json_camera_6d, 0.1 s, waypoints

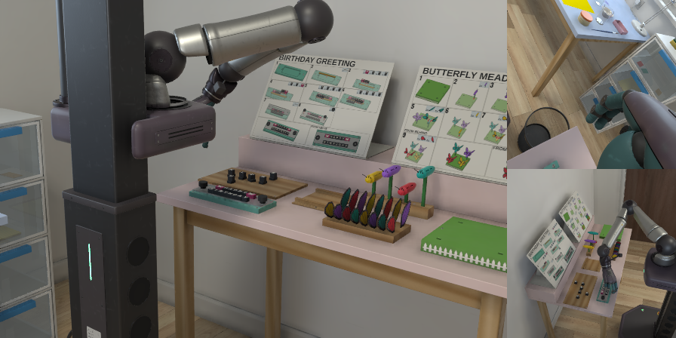R -173 -72 1844, -2 96 28, -100 -2 2, 62, tips 15 8 124, 23 85 125, 6 85 125, -10 40 66, -21 40 59. Base. Camera 589, 2 -96 -27
{"arm": {"position": [-0.173, -0.072, 1.844], "rotation": [-0.024, 0.280, -0.960, -1.000, -0.022, 0.019], "gripper": 0.062, "thumb": [0.015, 0.008, 0.124], "index": [0.023, 0.085, 0.125], "middle": [0.006, 0.085, 0.125], "ring": [-0.010, 0.040, 0.066], "little": [-0.021, 0.040, 0.059]}, "base": [0.000, 0.000, 0.000]}

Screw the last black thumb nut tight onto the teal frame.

{"done": true}
